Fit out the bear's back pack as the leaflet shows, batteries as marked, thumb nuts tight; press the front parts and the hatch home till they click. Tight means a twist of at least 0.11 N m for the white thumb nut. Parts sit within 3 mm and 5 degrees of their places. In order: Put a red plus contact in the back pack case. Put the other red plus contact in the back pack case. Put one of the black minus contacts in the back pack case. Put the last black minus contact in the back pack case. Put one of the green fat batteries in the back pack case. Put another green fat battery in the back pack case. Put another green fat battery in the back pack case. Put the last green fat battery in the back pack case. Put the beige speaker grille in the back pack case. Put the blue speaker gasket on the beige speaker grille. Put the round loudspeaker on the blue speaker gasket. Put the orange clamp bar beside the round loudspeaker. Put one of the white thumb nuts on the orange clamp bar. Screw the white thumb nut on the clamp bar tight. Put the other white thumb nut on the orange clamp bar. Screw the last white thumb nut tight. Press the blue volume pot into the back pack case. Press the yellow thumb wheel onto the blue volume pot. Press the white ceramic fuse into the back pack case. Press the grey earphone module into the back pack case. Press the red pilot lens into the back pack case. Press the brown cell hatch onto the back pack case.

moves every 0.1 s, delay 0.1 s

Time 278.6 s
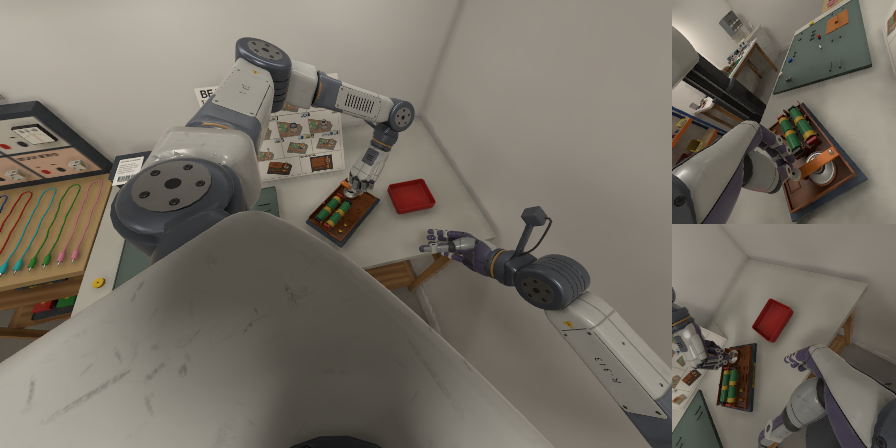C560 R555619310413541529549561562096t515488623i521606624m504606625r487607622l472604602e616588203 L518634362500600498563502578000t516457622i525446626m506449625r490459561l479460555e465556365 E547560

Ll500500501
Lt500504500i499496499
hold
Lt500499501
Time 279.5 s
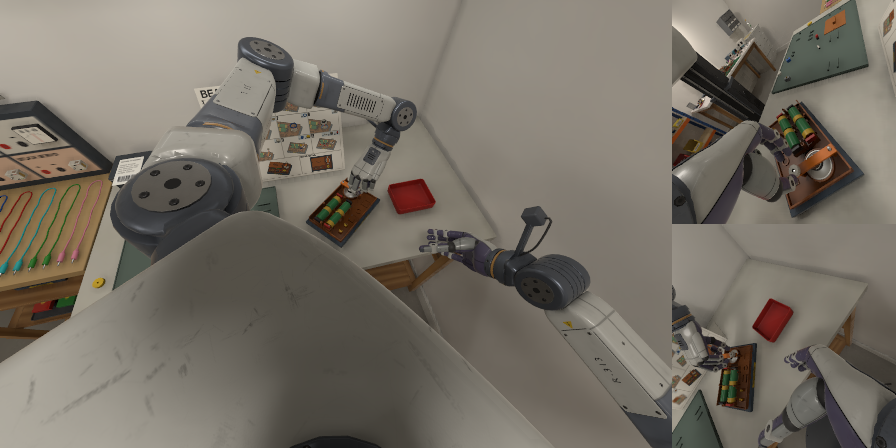C560 R555619310413541529549561562096t515488623i521606624m504606625r487607622l472604602e616588203 L519634363500600499564501577026t515474625i524432626m506433626r490460566l479461560e466556365 E547560

hold
L499503500
L499506500500499499500
L500508499
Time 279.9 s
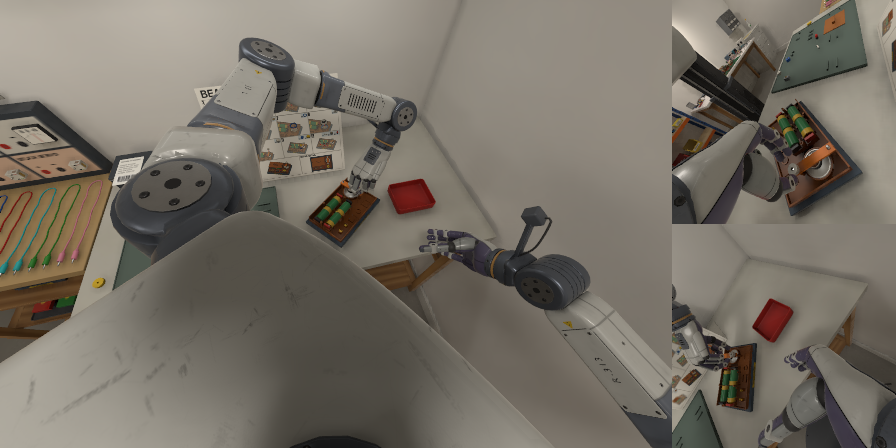C560 R555619310413541529549561562096t515488623i521606624m504606625r487607622l472604602e616588203 L519635364500600500564500577026t515474625i524432626m506433626r490460566l479461560e466556365 E547560

L500508499
L500508500501500500500
L500508500
hold
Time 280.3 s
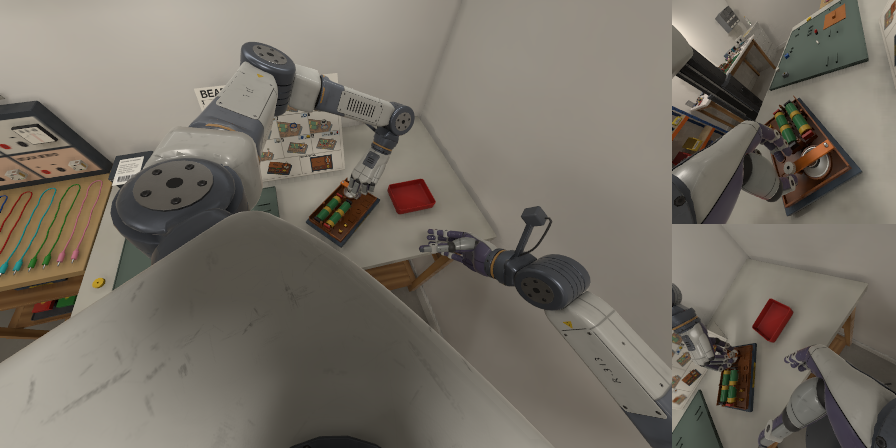C560 R555619310413541529549561562096t515488623i521606624m504606625r487607622l472604602e616588203 L519638364500600500563499578026t515474625i524432626m506433626r490460566l479461560e466557365 E547560

hold
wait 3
L500499500500498500500t500499500i500501500m500501500
L500498500500496500500
L499498500500493500500i500501500
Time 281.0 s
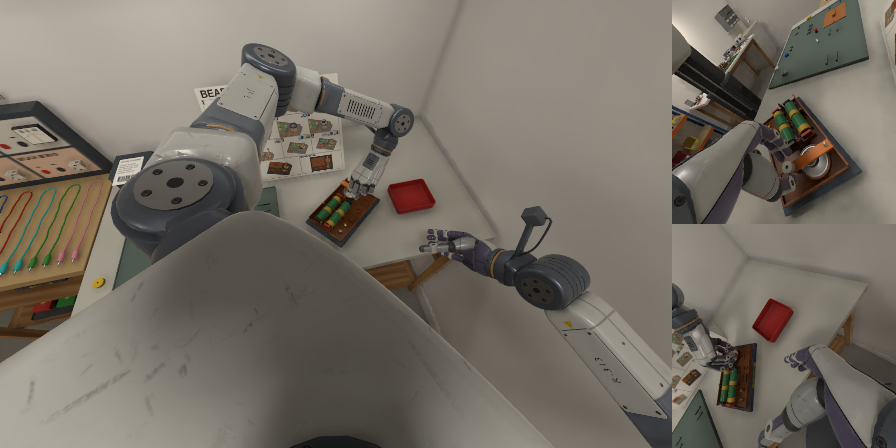C560 R555619310413541529549561562096t515488623i521606624m504606625r487607622l472604602e616588203 L519639364500600501562499578026t515473625i524432626m506433626r490460566l479461560e466558365 E547560

L499499500500487500500
L499500500500471500500e484499500
L500500500500455500500
L500500500500447499500
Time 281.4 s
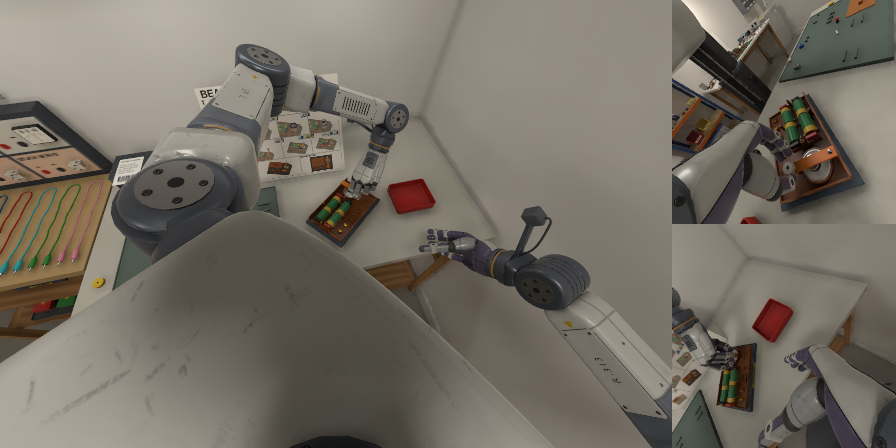C560 R555619310413541529549561562096t515488623i521606624m504606625r487607622l472604602e616588203 L519638363500600501544499590024t515473625i524433626m506434626r490460566l479461560e463558365 E547560

L499500499499445499500e455498494
L499500499499445499500
L500499500500445499500
R500500500 L501499500500449499500
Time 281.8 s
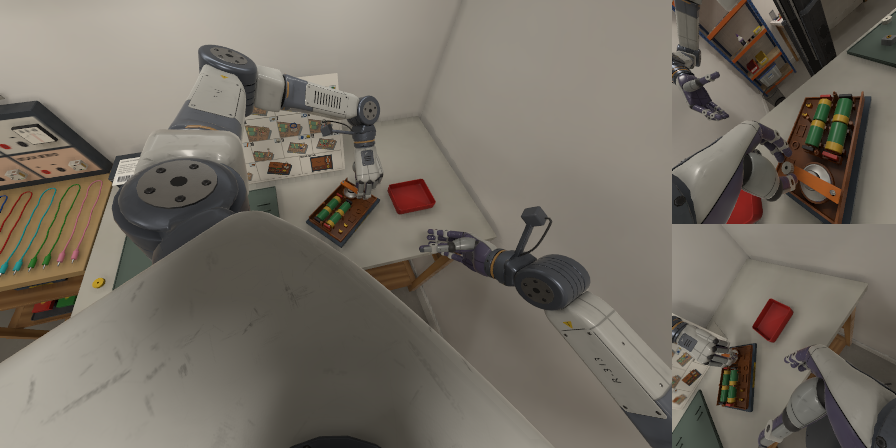C560 R555619310413541529549561562096t515488623i521606624m504606625r487607622l472604602e616588202 L519639363500600500470500595024t515473625i524433626m506434626r490460566l479461560e446557362 E547560

L500499500500454499500e463491488
L500499500500460499500
L501500499500464499500
L501500499500470499500
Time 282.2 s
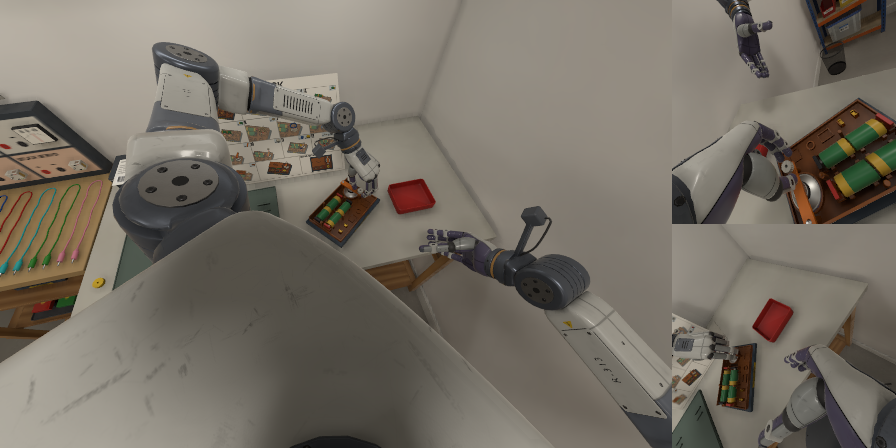C560 R555619310413541529549561562096t515488623i521606624m504606625r487607622l472604602e616588203 L519638363500600500418499557024t515473625i524433626m506434626r490460566l479461560e431554358 E547560

L500500500500474499500
L500500500500478499500
L500500500500480500500
L500500499500482500500
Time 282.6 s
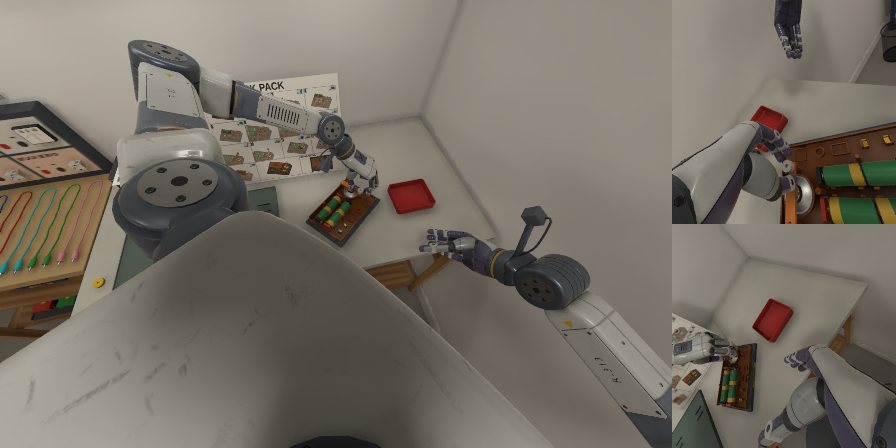C560 R555619310413541529549561562096t515488623i521606624m504606625r487607622l472604602e616588203 L519638363500600500402500521024t515473625i524433626m506434626r490460566l479461560e425553355 E547560

L500500499500484500500
L500500500500485500500
L500500500500485500500
L500500500500484500500
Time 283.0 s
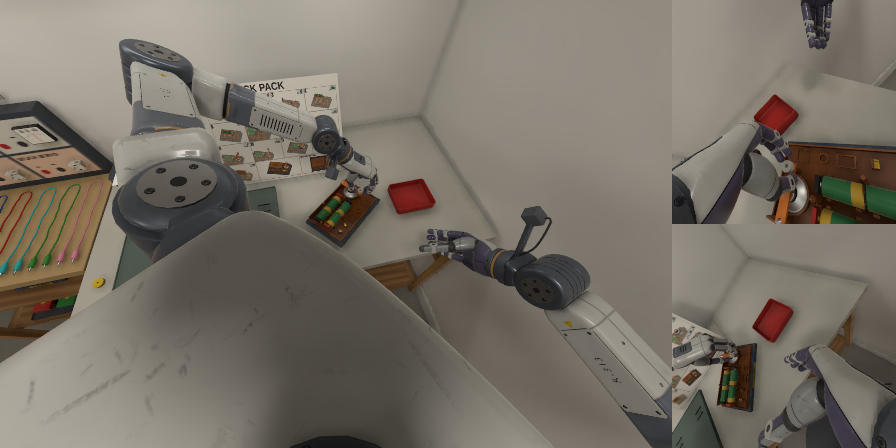C560 R555619310413541529549561562096t515488623i521606624m504606625r487607622l472604602e616588203 L519638363500600500400500498024t515473625i524433626m506434626r490460566l479461560e423552354 E547560

L500500500500483500500
L500500500500482500500
L501500500500482500500
L500500500500480500500e501501501
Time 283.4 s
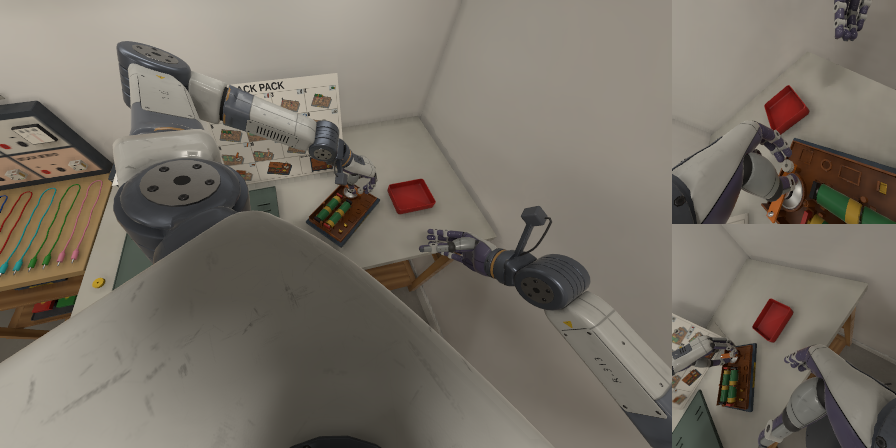C560 R555619310413541529549561562096t515488623i521606624m504606625r487607622l472604602e616588203 L519638363500600500403500474024t515473625i524433626m506434626r490460566l479461560e422553353 E547560

L500500500500477500500
L501499501500473499500
L501500500500472499500
L501500500500481500500
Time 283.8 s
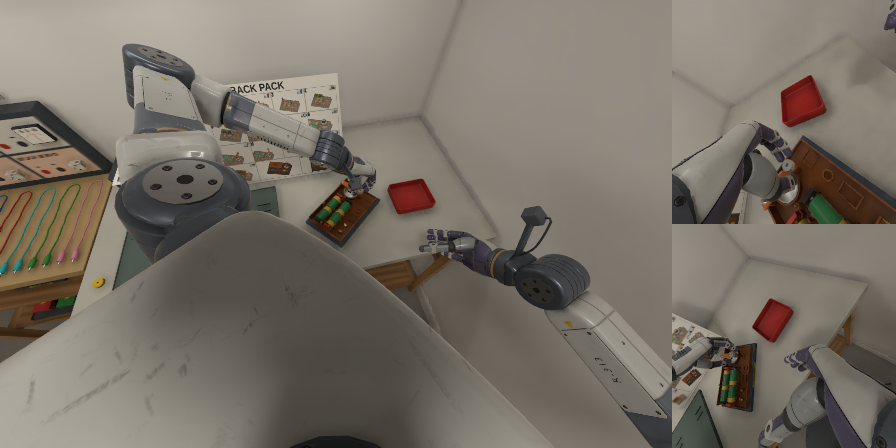C560 R555619310413541529549561562096t515488623i521606624m504606625r487607622l472604602e616588203 L519638363500600500416500445024t515473625i524433626m506434626r490460566l479461560e423554354 E547560

L501500500500492500500
hold
hold
hold
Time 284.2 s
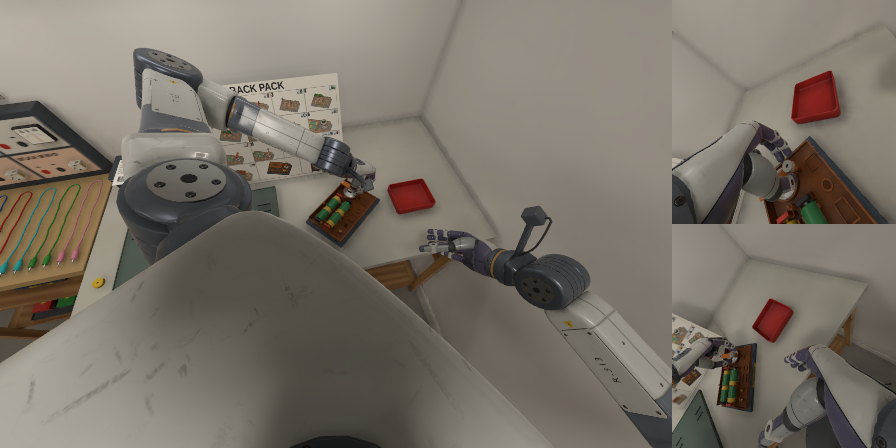C560 R555619310413541529549561562096t515488623i521606624m504606625r487607622l472604602e616588203 L519638363501600500427501432024t515473625i524433626m506434626r490460566l479461560e425555355 E547560

hold
L500501500t500494500i500506500m500506500
L500503500500501501500
Lt500494500i500506500m500506500
L500501500500501500500t500494500i500506500
L500500500500501500500t500499499i500506499m500501499
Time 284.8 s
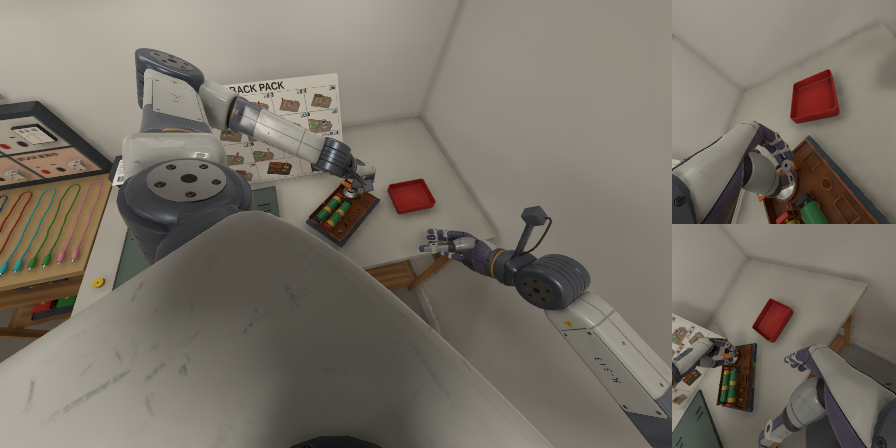C560 R555619310413541529549561562096t515488623i521606624m504606625r487607622l472604602e616588203 L519639363500600500426500433013t515467625i524439626m506439626r490460566l479461560e425556355 E547560

L499500500500503500500i500507499
L500501500500509500500t501487496i499505498m500507497r500500499l500500499
L499500499500515500500t502477492i498509496m499511495r500500497l500500497
L499500499500520500500t502475491i497510495m499512495l501500497
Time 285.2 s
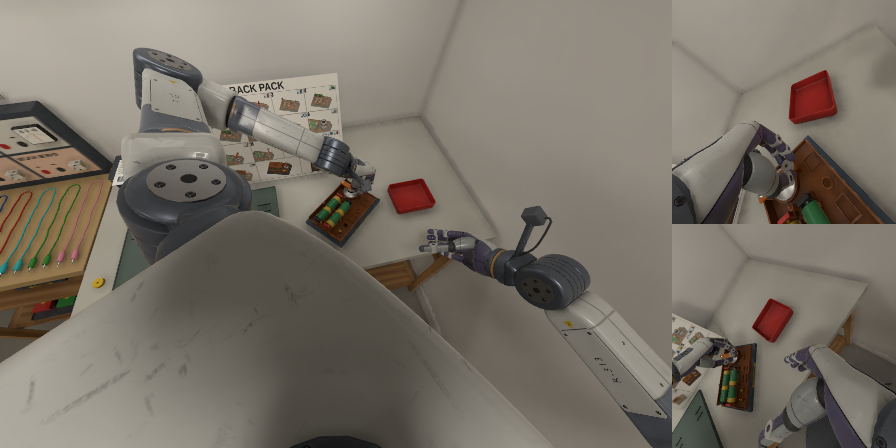C560 R555619310413541529549561562096t515488623i521606624m504606625r487607622l472604602e616588203 L519639363500600500422500437010t515467624i524443626m506440625r490460566l479461559e425555354 E547560

L499500500500522500500t502478493i498509497m500511496r500500497
L500500500500522500500t502479492i498510496m500512495r500500497l501499498
L500500500499520500500t501478491i498511496l500500498
L500500499499519500500t499477490i497512495m500512494r500500497l500500498
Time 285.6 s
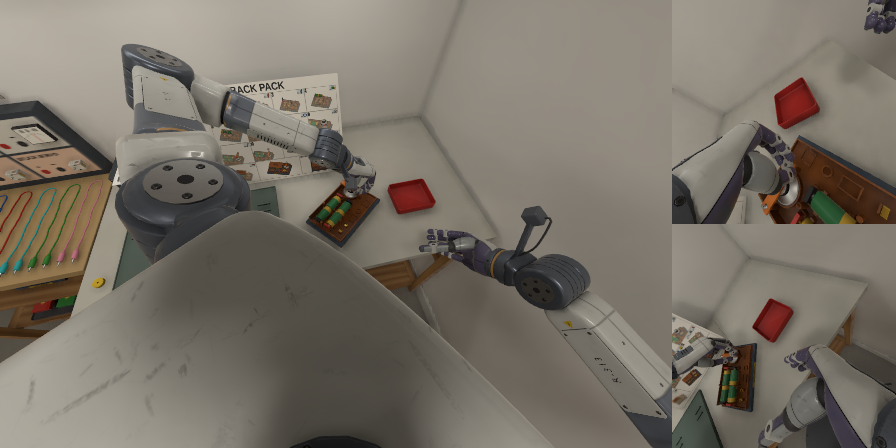C560 R555619310413541529549561562096t515488623i521606624m504606625r487607622l472604602e616588203 L519639363500600501407500462007t517463624i524443625m506441625r490460562l479461556e423553353 E547560

L500500499500517500500l500500498e502495502
L500500499500517500500t498476489i497513495m500513494r500499497l500499498
L501500499500517500500t497473488i496514494l500499498
L501500498500517500500t496474488r500499498l500499498
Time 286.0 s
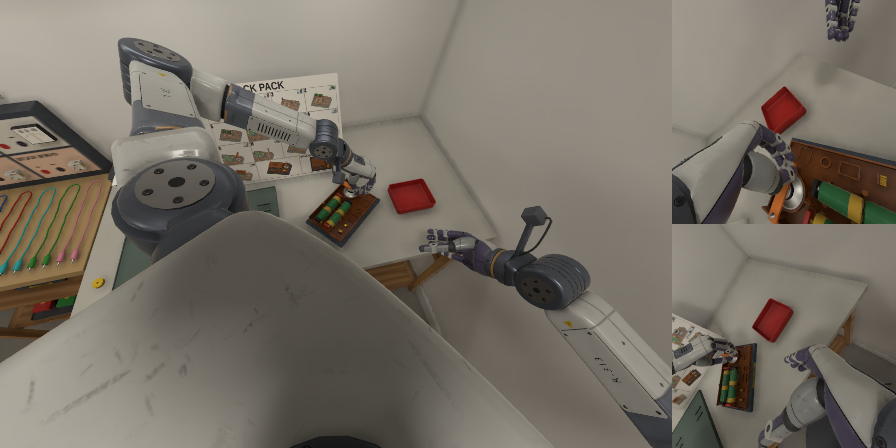C560 R555619310413541529549561562096t515488623i521606624m504606625r487607622l472604602e616588202 L519639363500600500401500486006t520463624i525443625m506442625r490460559l479460553e423551354 E547560

L500500498500518500500t495474488i496515494r500499498
L500500500500520500500t494474488i498513494l500499499
L500500501500521500500t493482492i499508497m500511495r500499499
L500500501500525500500t492481492r499498499
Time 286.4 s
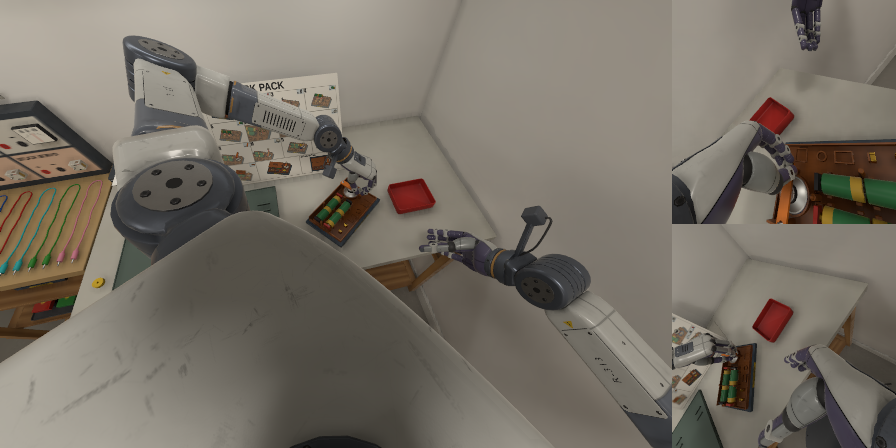C560 R555619310413541529549561562096t515488623i521606624m504606625r487607622l472604602e616588203 L519639363500600500401500511004t520462624i523445624m506441625r490459556l478459551e425552355 E547560

L500500500500528500500t491479491i498509497m500512494
L500500500500530500500t491476489i498511496m500514493e517502508
L500499502500531500500t492476489i499506497m499516492
L501499504501531500500t491478489i499504498
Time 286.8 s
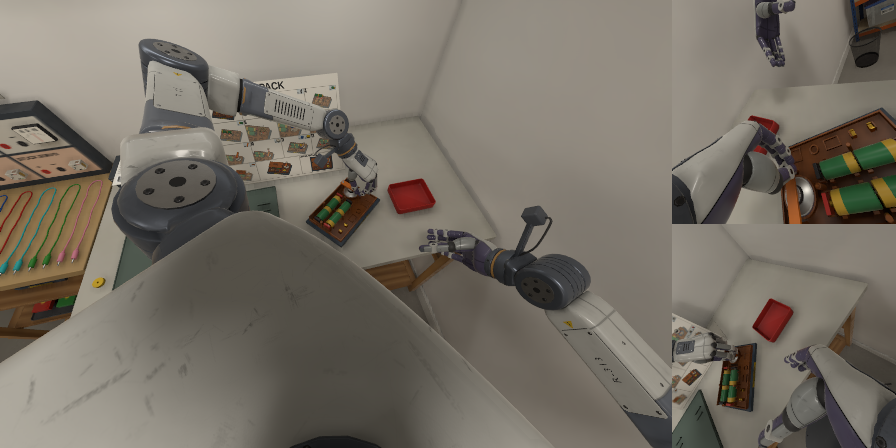C560 R555619310413541529549560562096t515488623i521606624m504606625r487607622l472604602e616588203 L519639363500600500412500547000t520460623i522450623m506440625r490457556l478458551e430553358 E547560

L502499504501530500500t499477489i499506497m499515493
L502499504501523500500
L502499504500515500500
L502499504500511500500i497510496
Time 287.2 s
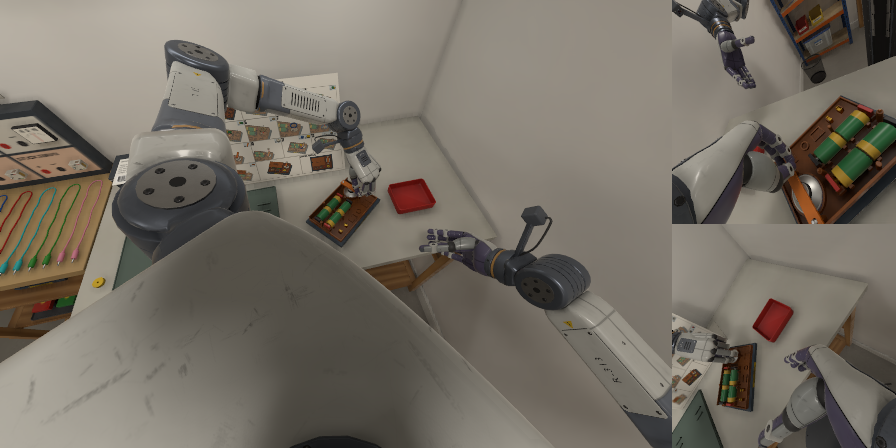C560 R555619310413541529549560562096t515488623i521606624m504606625r487607622l472604602e616588203 L519639362500600500437500578000t522457622i524447624m505443625r490457556l478458551e438555360 E547560

L501499503501510500500
L501500504501510500500
L501500504501511500500i497513495
L501500504501518501500
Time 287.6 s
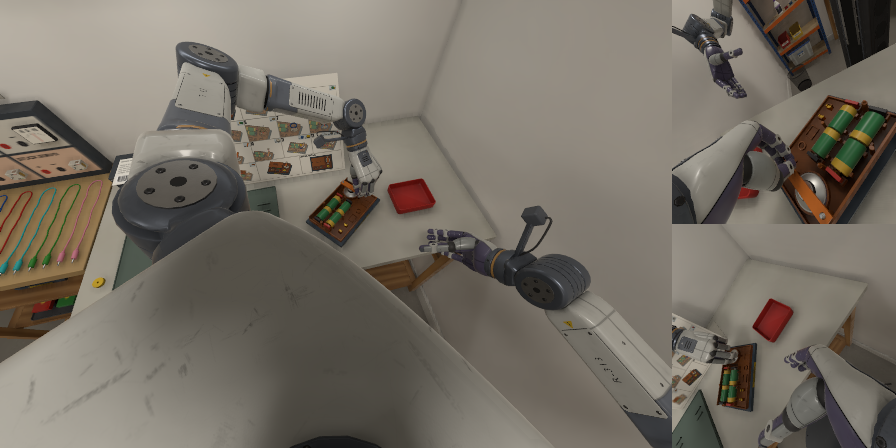C560 R555619310413541529549560562096t515488623i521606624m504606625r487607622l472604602e616588203 L519639363500600500449501586000t523454622i523445625m505444625r490457556l478458551e441556361 E547560

L501500504501526501500e525501506
L502499504501530500500e527498506
L502499504501531500500
L502499505501531500500
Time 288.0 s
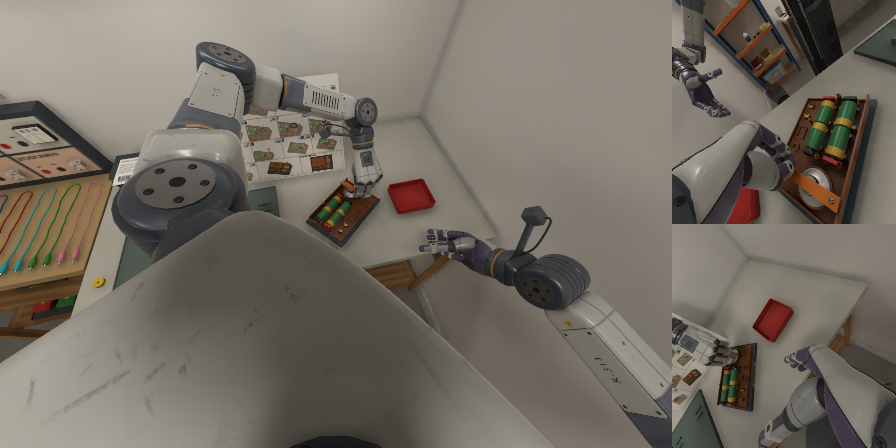C560 R555619310413541529549560562096t515488623i521606624m504606625r487607622l472604602e616588203 L518639362500600499480501598000t523453621i523444625m505446624r490457556l478458551e449556363 E547560

L503499505501531500500
L503499504501531500500
L504499504501529500500e524498502
L504499504501523500500t495484492
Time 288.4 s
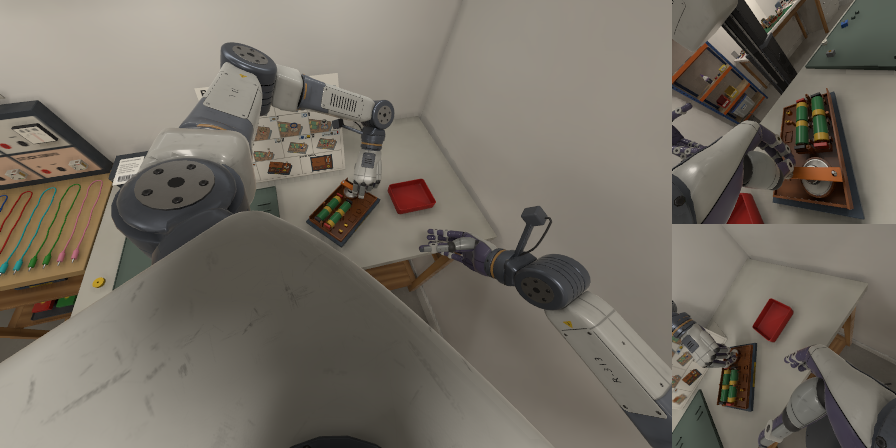C560 R555619310413541529549560562096t515488623i521606624m504606625r487607622l472604602e616588203 L518639363500600499523501597000t524451620i523443626m505447623r490457556l478458551e459558365 E547560

L504499504501516500500
L505499504501512500500m500508496
L505499504502510500500i497517493
L505499503502510500500
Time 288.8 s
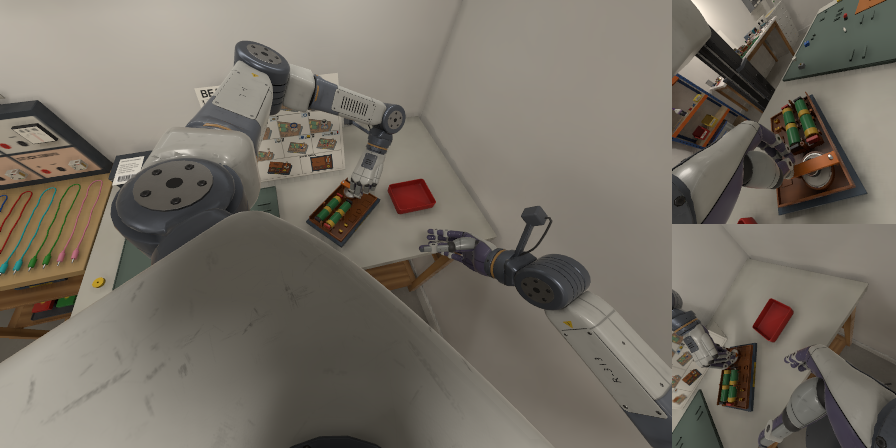C560 R555619310413541529549560562096t515488623i521606624m504606625r487607622l472604602e616588203 L518639363500600499548501588000t524450620i523442626m505448623r490457556l478458551e464557365 E547560

L505499503501511499500
L505499503501519499500
L505499503501526500500e516495500
L505498503501530500500e517493500
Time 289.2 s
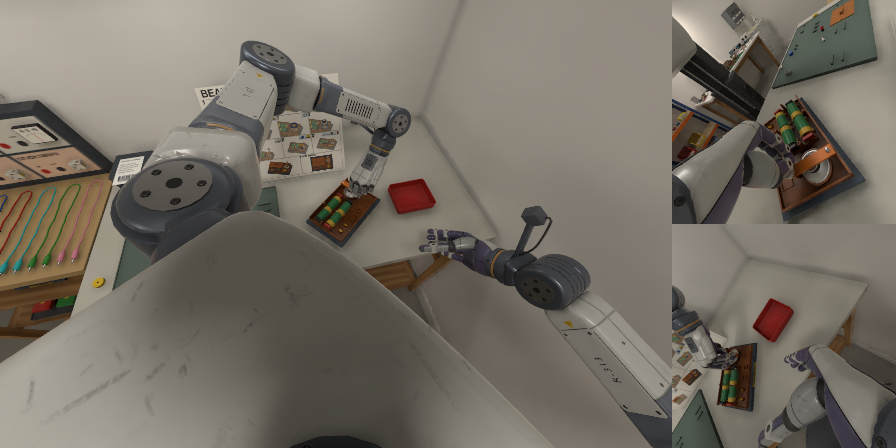C560 R556619310413541529550560562096t515488623i521606624m504606625r487607622l472604602e616588203 L518639363500600499563501578000t524449620i523442626m505449622r490457556l478458551e467557365 E547560

L506498503501530500500
L506498503501523499500m500506497
L506498503502516499500t495487493
L506498503502511499500
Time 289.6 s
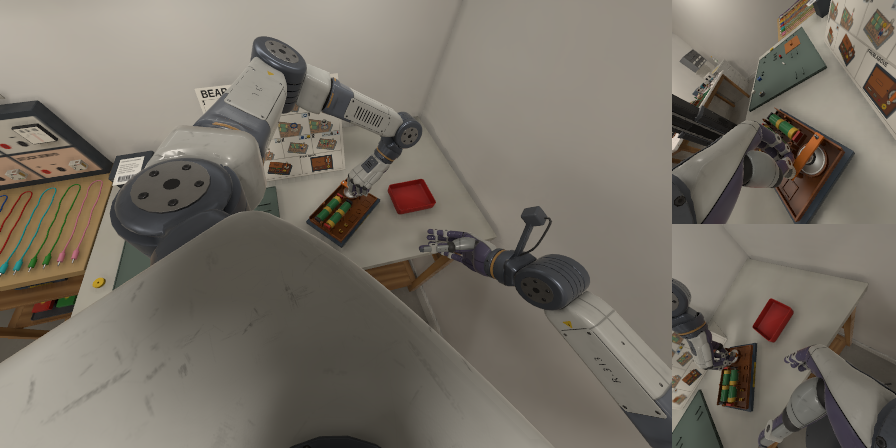C560 R556619310413541529550560562096t515488623i521606624m504606625r487607622l472604602e616588203 L518640363499600499588501548000t523447619i523441626m505451622r490457556l478458551e472556365 E547560

L506499502501511499500
L506499502501510500500
L506499502501510500500
L506499502501507499500
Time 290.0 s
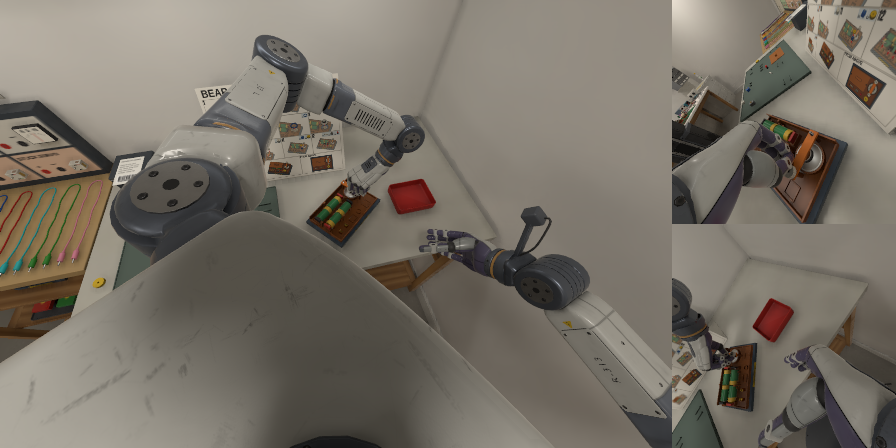C560 R556619310413541529550560562096t515488623i521606624m504606625r487607622l472604602e616588203 L518639363499600499594501534000t522447619i523440626m506451622r490457556l478458551e473555365 E547560

hold
hold
L506496502
L506493502
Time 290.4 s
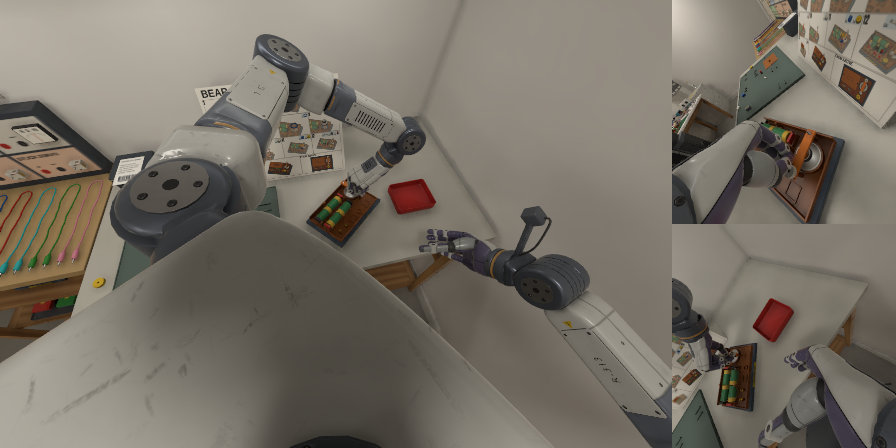C560 R556619310413541529550560562096t515488623i521606624m504606625r487607622l472604602e616588203 L518639363500600499596501529000t522446619i523440626m506451622r490457556l478458551e473555365 E547560

L506490502
L504491502
L502491503m500506496
L500493501t499485492m500502499
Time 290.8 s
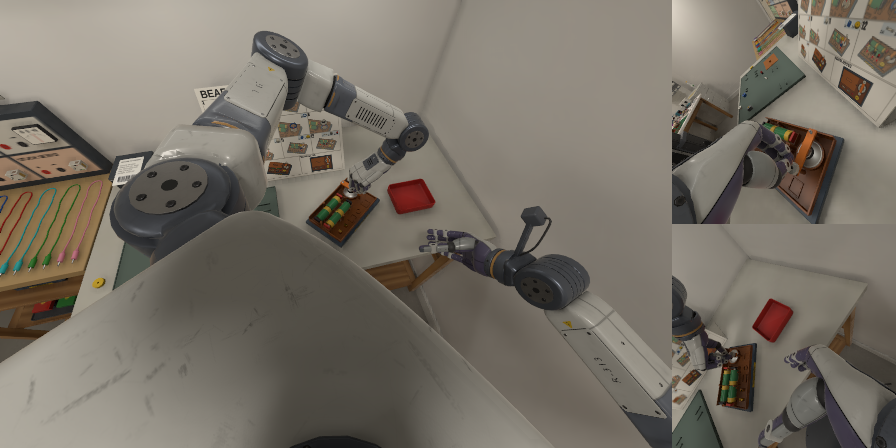C560 R555619310413541529549561562096t515488623i521606624m504606625r487607622l472604602e616588203 L519636363500600499596500528000t519449620i523442626m505455620r490457556l478458551e472554365 E547560

L499495500i498518493
hold
hold
Li495515494m500502499
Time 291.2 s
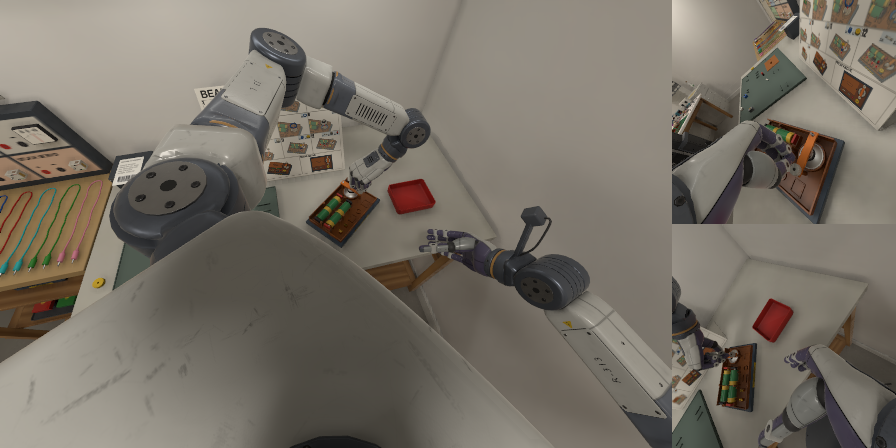C560 R555619310413541529549561562096t515488623i521606624m504606625r487607622l472604602e616588203 L519634363500600500596500528000t518448620i526445625m506455620r490457556l478458551e472553365 E547560

hold
L500500501t499494497i496510497m500498502r500499498l500499498
L501500501t498502500i497506498m500494503
L501500501t497509502i498503499m500491505
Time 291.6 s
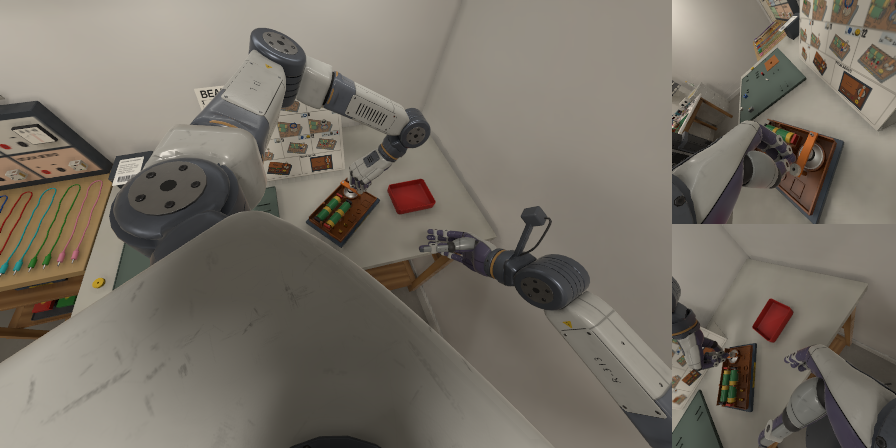C560 R555619310413541529549561562096t515488623i521606624m504606625r487607622l472604602e616588203 L519634364500600500596500529000t517448620i526445626m505456620r490456555l478458550e472553365 E547560

R500500501 Lt497508502i499503499r500501502l501501502
Lr500501504l501502503
Lr500501504l501502504
Ll500501501
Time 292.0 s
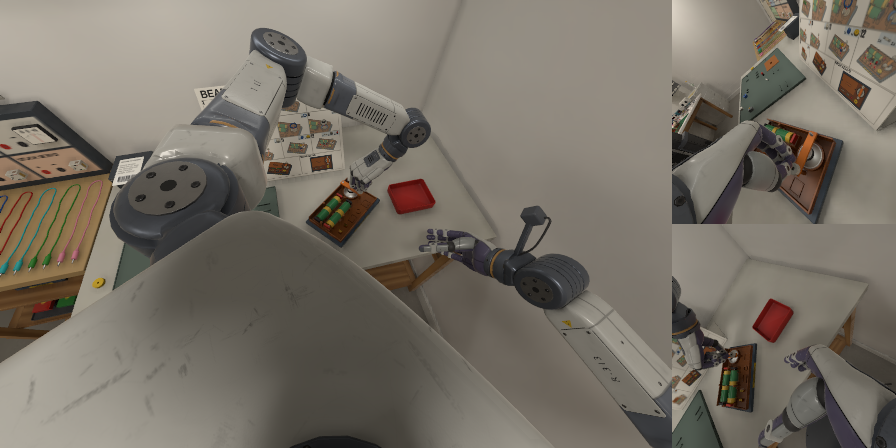C560 R555619310413541529549561562096t515488623i521606624m504606625r487607622l472604602e616588203 L519634364500600500596500529000t517452621i525445626m505452622r490457557l478459552e472553365 E547560

Lt498507502i499500500m500493503r500500502l501500502
Lt498514503i501494501m500487504r500502503l500500502
Lt498520503i501488501m500483503r500501503l501501506
Lt499517501i500488500m500487501
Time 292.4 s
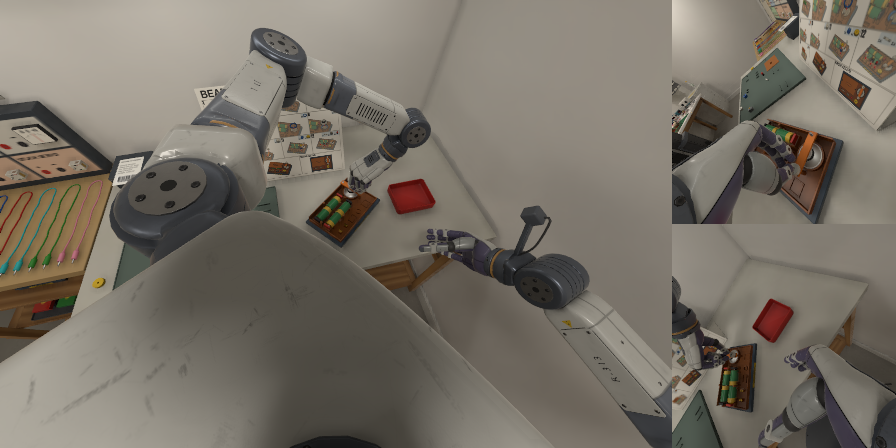C560 R555619310413541529549561562096t515488623i521606624m504606625r487607622l472604602e616588203 L519634364500600500596500528005t515462623i525442626m505442625r490459560l478460555e472553365 E547560

Lr500500502
Lt500504500i499497499r500500502
Lr500500502l500500501
Lt500500501i499500500m501500500r500500502
Lt500499501i499501500r500500502
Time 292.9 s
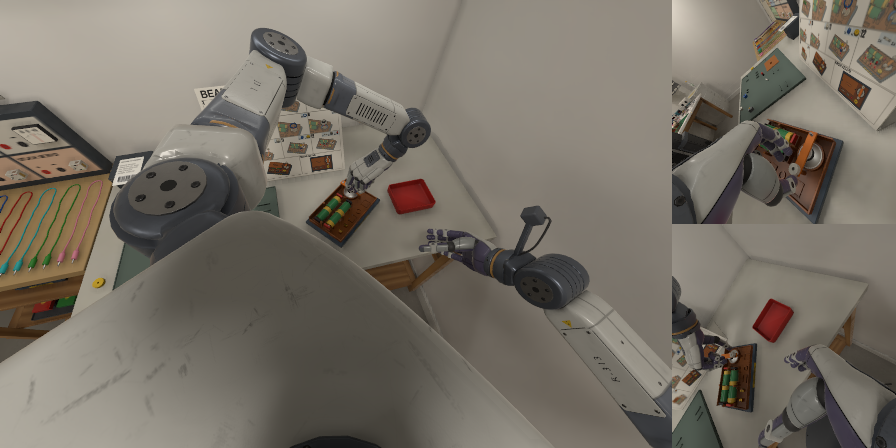C560 R555619310413541529549561562096t515488623i521606624m504606625r487607622l472604602e616588203 L519634364500600500596500528028t515475624i524432626m506432626r490459564l479461559e472553365 E547560

hold
Lr500501501
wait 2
L500504500
L500507500
L500508500
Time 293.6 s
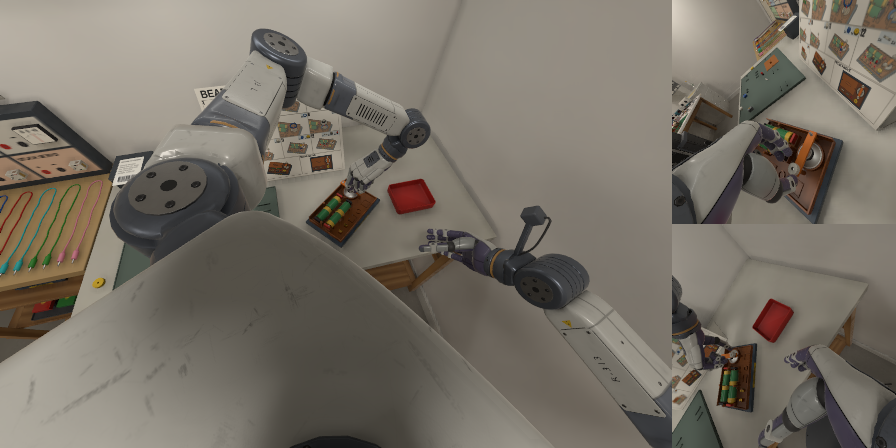C560 R555619310413541529549561562096t515488623i521606624m504606625r487607622l472604602e616588203 L519635364500600500596500529027t515474624i524433626m506432626r490460566l479461560e472553365 E547560

L500508500
L500508500
L500508500
hold
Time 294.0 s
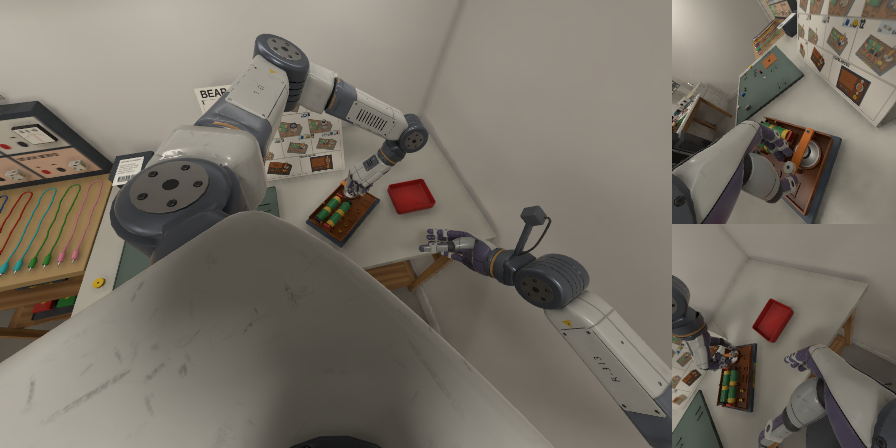C560 R555619310413541529549561562096t515488623i521606624m504606625r487607622l472604602e616588203 L519638364500600500596500529027t515474624i524433626m506432626r490460566l479461560e473555365 E547560

L500502499
hold
hold
hold
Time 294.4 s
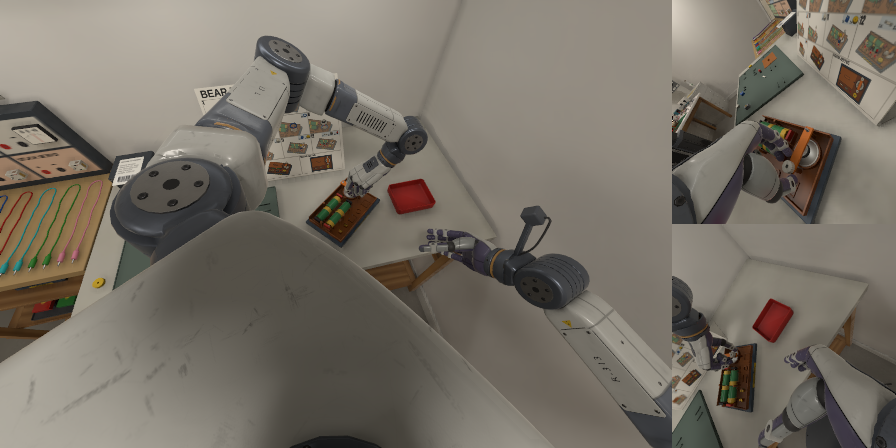C560 R555619310413541529549561562096t515488623i521606624m504606625r487607622l472604602e616588203 L519639364500600500596500529027t515474624i524433626m506432626r490460566l479461560e473555365 E547560

L500499501500498501500t500499500i500501500m500501500
L500497501500496501500
L500498500500493500500t500499500
L500499500500487500500
L500500500500471500500
